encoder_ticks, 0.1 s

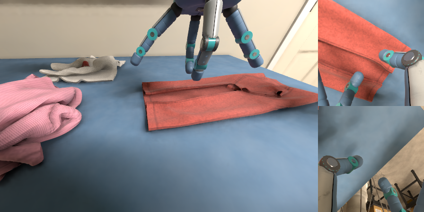R joints 60 88 -47 132 104 -95 -127, 317 -341 98, -13 -2 -99, -99 -11 13, 34, tips 0 -24 123, 96 0 108, 0 24 123, -96 0 108. L joints 110 27 -89 99 -65 73 -85, 348 -17 90, -14 -1 -99, -98 -10 14, 34, tips 0 23 123, 97 0 108, 0 -24 123, -96 0 109. Torso joints 344. Base. Head 9 37. Camera 164 13 148, 79 12 -61, 15 -99 0
2725,3052,1518,3545,3231,968,600,34,0,-24,123,96,0,108,0,24,123,-96,0,108,3302,2351,1031,3176,1307,2878,1077,34,0,23,123,97,0,108,0,-24,123,-96,0,109,344,0,0,2048,2145,2471

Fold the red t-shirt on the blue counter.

2748,3000,1509,3518,3214,946,611,31,0,-22,123,97,0,108,0,21,123,-96,0,108,3305,2359,1028,3199,1300,2868,1097,30,0,20,123,97,0,108,0,-21,123,-96,0,108,344,-1,0,2048,2145,2471
